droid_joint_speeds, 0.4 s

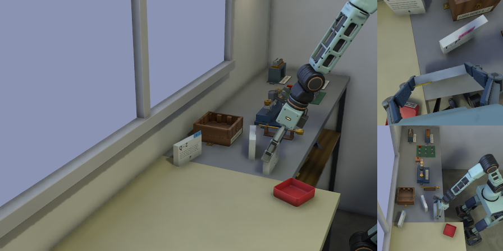R joints -8 25 -8 128 -22 7 37, 504 -17 856, 36 -9 -93, -23 -97 0, 133. Torso joints 323. Base. Camera 513 1439 1551, 16 -91 -39, -98 -17 0

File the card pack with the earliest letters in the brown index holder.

[0.00, 0.00, 0.00, 0.00, 0.00, 0.00, 0.00, 0.16, 0.000, 0.000, 0.000, 0.000]
